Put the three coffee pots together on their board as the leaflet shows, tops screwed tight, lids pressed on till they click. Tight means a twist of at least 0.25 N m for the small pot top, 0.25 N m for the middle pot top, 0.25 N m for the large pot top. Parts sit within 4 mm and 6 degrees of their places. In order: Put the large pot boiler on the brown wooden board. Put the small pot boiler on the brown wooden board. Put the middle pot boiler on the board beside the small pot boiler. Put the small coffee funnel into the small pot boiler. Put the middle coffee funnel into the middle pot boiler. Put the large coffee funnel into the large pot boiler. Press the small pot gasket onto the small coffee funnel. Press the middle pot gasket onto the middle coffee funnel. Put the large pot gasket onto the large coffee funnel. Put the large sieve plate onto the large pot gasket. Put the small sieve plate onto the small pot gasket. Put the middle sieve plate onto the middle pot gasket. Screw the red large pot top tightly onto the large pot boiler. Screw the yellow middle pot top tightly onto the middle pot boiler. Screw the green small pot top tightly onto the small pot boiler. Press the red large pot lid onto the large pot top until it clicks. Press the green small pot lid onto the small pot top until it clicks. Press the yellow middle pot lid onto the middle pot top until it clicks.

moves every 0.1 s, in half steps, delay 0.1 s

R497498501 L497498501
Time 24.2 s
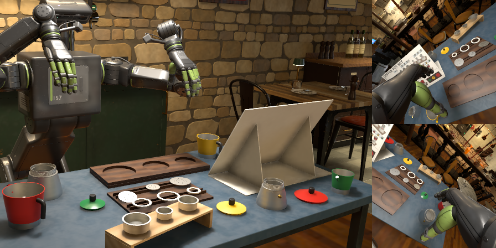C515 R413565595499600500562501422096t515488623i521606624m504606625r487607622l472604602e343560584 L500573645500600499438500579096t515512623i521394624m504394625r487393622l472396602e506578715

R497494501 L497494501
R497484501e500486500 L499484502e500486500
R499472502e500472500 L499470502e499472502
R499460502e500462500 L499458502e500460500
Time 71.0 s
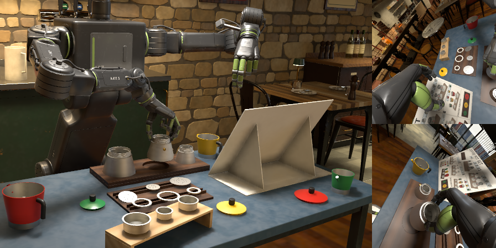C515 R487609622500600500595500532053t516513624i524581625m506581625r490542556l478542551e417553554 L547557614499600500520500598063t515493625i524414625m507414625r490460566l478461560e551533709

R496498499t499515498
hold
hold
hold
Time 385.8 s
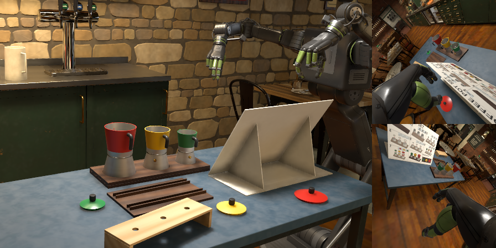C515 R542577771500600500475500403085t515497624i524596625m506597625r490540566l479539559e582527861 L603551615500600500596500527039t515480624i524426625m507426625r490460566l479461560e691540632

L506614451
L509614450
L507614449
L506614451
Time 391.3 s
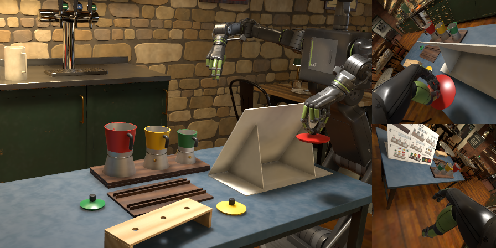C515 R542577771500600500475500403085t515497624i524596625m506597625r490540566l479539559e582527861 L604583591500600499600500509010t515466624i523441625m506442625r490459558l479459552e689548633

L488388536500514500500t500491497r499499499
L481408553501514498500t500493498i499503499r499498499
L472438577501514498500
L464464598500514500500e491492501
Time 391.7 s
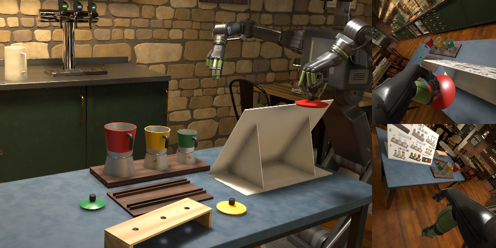C515 R542577771500600500475500403085t515497624i524596625m506597625r490540566l479539559e582527861 L600557601500600500600500496010t515466624i524441625m506441625r490458556l478458551e681541633

L459484611500514500500i499504498
L456494618500514500500t500491497i499505498m500505498
L452500623500516500500t500489497
L452498621502514501500t500489496m500506497
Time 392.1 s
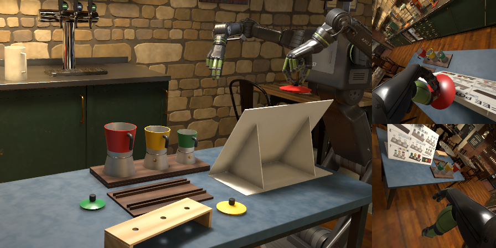C515 R542577771500600500475500403085t515497624i524596625m506597625r490540566l479539559e582527861 L592555622500600499599500487010t515466624i523441625m506441625r490457556l478458551e679541633

L459498609502512501500t500491497m500505498
L466498592502512501500t500494498i500503499m500504499
L476498566502508501500
L487498540500504500500
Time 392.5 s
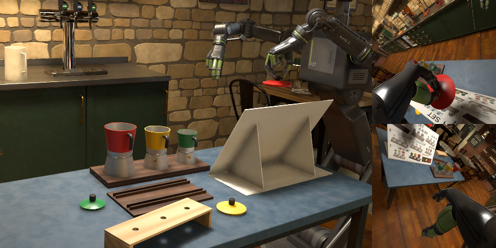C515 R542577771500600500475500403085t515497624i524596625m506597625r490540566l479539559e582527861 L582555645500600500597500477010t515466624i523441625m506441625r490457556l478458551e671543635

L495498517t500493498
hold
hold
hold
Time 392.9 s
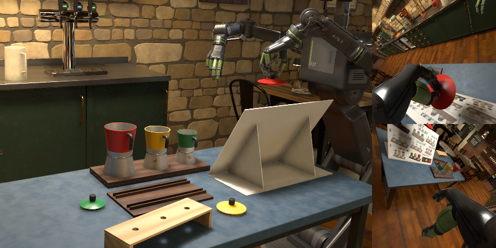C515 R542577771500600500475500403085t515497624i524596625m506597625r490540566l479539559e582527861 L580555651500600500597500475010t515467624i524441625m506441626r490457556l478458551e668543636

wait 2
L504498501
hold
L504498500
L503498499
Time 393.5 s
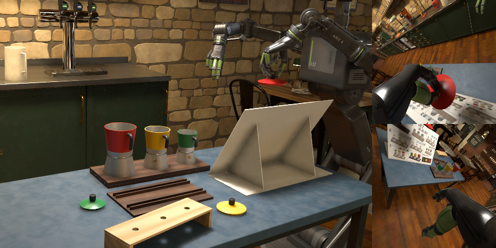C515 R542577771500600500475500403085t515497624i524596625m506597625r490540566l479539559e582527861 L580555651500600500597500475010t515467624i524441625m506441626r490457556l478458551e668543636

hold
hold
hold
B501498502
B502495505
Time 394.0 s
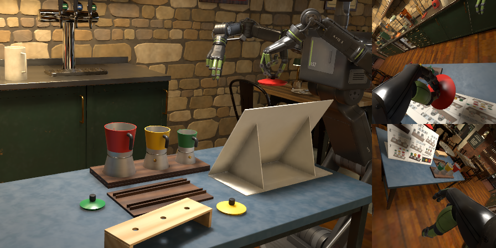C515 R542577771500600500475500403085t515497624i524596625m506597625r490540566l479539559e582527861 L580555650500600500597500475010t515467624i524441625m506441626r490457556l478458551e668543636

L501498503 B503491508
B505487511
B506484515
B508480519
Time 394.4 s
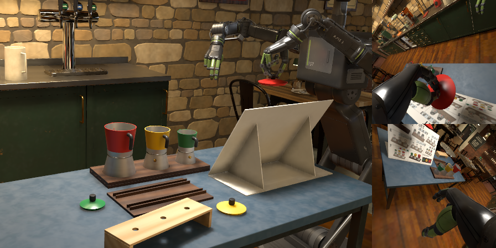C515 R538577770500600500479500402085t515497624i524596625m506597625r490540566l479539559e574527862 L580555651500600500598500478010t515467624i524441625m506441626r490457556l478458551e669543639

B509477522
B511473525
B512470528
B513467531
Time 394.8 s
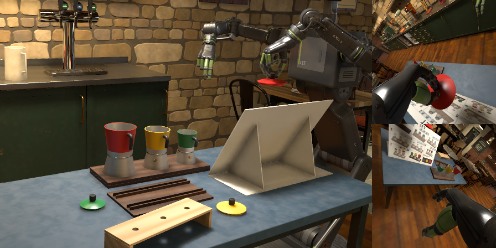C515 R530577768500600500485500401085t515497624i524596625m506597625r490540566l479539559e563527862 L580555652500600500599500485010t515467624i524441625m506441626r490457556l478458551e669543645

B515464533
B516460536
B517458540
B519455543
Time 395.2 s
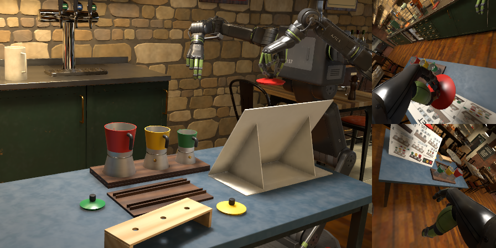C515 R517577764500600500496500400085t515497624i524596625m506597625r490540566l479539559e541527861 L579555654500600500600500495010t515467624i524441625m506441626r490457556l478458551e668543656

B521452545
B521450547
B522448549
B523445551
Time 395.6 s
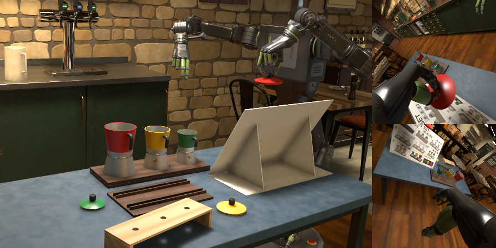C515 R501577757500600500510500400085t515497624i524596625m506597625r490540566l479539559e512527856 L578555657500600500600500509010t515467624i524441625m506441626r490457556l478458551e666543671

B525443553
B525442555
B526440557
B527438559
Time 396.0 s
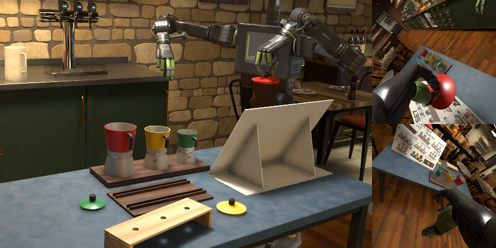C515 R481577744500600500528500404085t515497624i524596625m506597625r490540566l479539559e470527842 L575555660500600500596500528010t515467624i524441625m506441626r490457556l478458551e659543692

B528437560
B528436561
B529435561
B529434562
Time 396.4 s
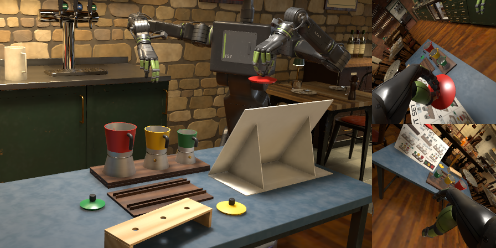C515 R467577730500600500543500410085t515497624i524596625m506597625r490540566l479539559e443527827 L573555662500600500590500543010t515467624i524441625m506441626r490457556l478458551e651543705

B529433563
B529433564
Lt500494498i499504498m500505497 B530433564
B530433564
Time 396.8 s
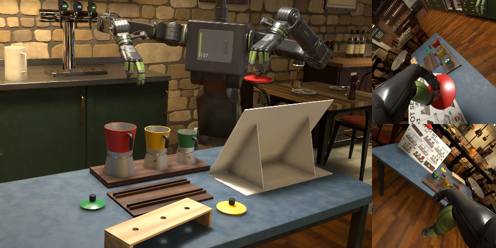C515 R452577710500600500560500420085t515497624i524596625m506597625r490540566l479539559e411527801 L569555664500600500580500559010t515467624i524441625m506441626r490457556l478458551e638543721

B529433563
B529433563
B529434562
B529435562
